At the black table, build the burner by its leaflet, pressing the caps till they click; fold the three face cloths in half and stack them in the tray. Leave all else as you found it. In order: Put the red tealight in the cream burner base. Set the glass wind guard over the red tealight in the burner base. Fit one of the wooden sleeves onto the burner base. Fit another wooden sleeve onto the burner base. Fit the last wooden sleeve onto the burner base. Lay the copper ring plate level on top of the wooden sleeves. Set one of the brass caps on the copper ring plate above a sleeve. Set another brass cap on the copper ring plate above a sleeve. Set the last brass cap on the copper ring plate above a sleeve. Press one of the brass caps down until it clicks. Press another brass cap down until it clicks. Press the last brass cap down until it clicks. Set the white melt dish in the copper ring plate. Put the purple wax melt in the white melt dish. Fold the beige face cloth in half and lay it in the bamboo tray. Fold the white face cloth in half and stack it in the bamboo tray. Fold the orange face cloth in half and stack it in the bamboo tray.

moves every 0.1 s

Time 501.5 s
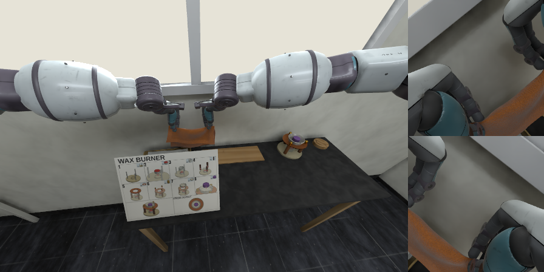C542 R507603383500600500475500597000t522552651i529572654m506569653e620520321 L464603377500600500493500400000t523450652i529429654m506432653e364524296 E495542

B501527500
B501526501
B501524501
B501523500
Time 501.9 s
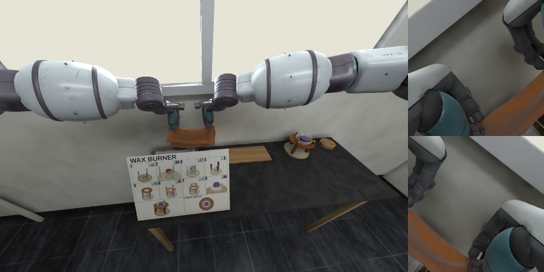C542 R507603383500600500475500597000t522552651i529572654m506569653e620520321 L464603377500600500493500400000t523450652i529429654m506432653e364524296 E495542

B500521500
B500520500
B500519500
B501517500
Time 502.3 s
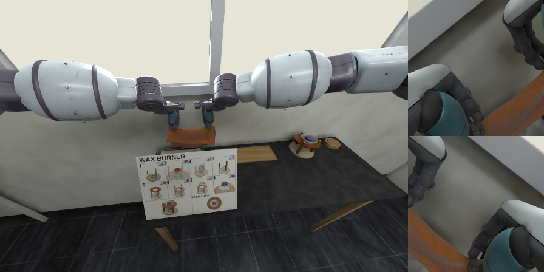C542 R507603384500600500475500597000t522552651i529572654m506569653e619520321 L464603377500600500493500400000t523450652i529429654m506432653e363524296 E495542

B501516500
B500514500
B500513500
B500511501
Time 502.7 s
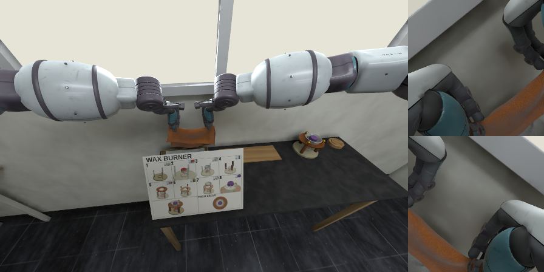C542 R507603383500600500475500597000t522552651i529572654m506569653e620520321 L464603377500600500493500400000t523450652i529429654m506432653e364524296 E495542

B500509500
B500508500
B501506500
B501504500
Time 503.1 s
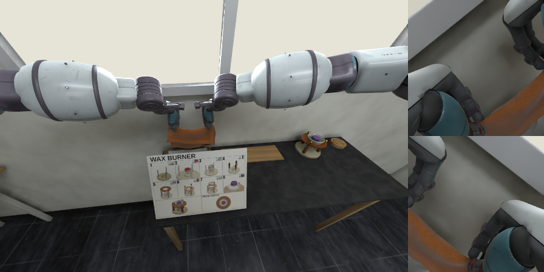C542 R507603384500600500475500597000t522552651i529572654m506569653e620520321 L464603377500600500493500400000t523450652i529429654m506432653e364524296 E495542

B500503500
hold
hold
hold
